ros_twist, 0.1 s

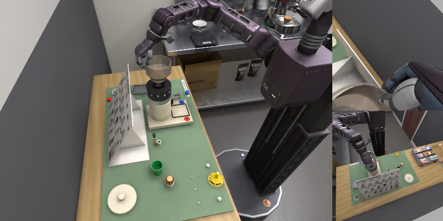R 607 -195 1169, 1 0 -100, 97 25 1, 0, tips 13 35 104, 19 44 105, 5 42 105, -9 36 47, -18 35 43. Base. Camera 637 539 1665, -11 -68 -73, -98 18 -2

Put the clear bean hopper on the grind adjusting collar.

twist: {linear: {x: 0.002, y: -0.004, z: -0.025}, angular: {x: 0.00, y: 0.00, z: 0.00}}
gripper: {position: 0.000}
thumb: {thumb_x: 0.000, thumb_y: 0.000, thumb_z: 0.000}
index: {index_x: 0.000, index_y: 0.000, index_z: 0.000}
middle: {middle_x: 0.000, middle_y: 0.000, middle_z: 0.000}
ring: {ring_x: 0.000, ring_y: 0.000, ring_z: 0.000}
little: {little_x: 0.000, little_y: 0.000, little_z: 0.000}
cmd_vel: {linear: {x: 0.000, y: 0.000}, angular: {z: 0.00}}
